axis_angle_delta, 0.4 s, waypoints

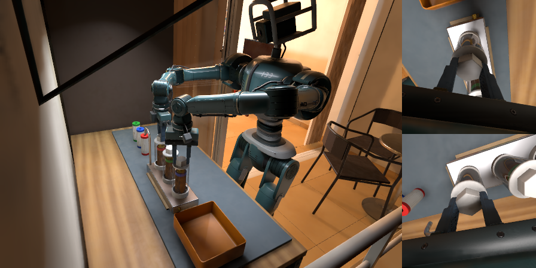R 502 -103 207, -1 0 -100, 7 100 0, 35. L 504 97 206, -1 0 -100, 88 -47 -1, 35. Base. Camera 824 744 671, -47 -77 -44, -87 49 7

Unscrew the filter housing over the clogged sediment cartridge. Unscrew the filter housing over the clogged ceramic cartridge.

right position: 0.1 0.1 0.0; rotation: 0.02 -0.01 1.00 50.1; gripper: 0.0
left position: 0.1 -0.1 0.0; rotation: 0.01 -0.01 1.00 50.5; gripper: 0.0
base: 0.0 0.0 0.0
